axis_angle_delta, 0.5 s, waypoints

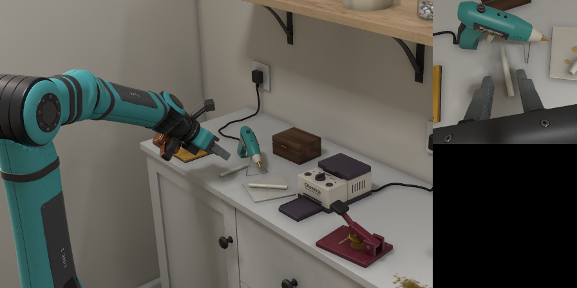R 653 270 72, 71 -1 -71, -1 -100 0, 32. Camera -308 -1172 869, 50 76 -41, 82 -57 -7

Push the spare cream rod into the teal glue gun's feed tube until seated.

position: 1.4 0.0 -3.3; rotation: 0.96 0.24 -0.10 0.1; gripper: 2.1
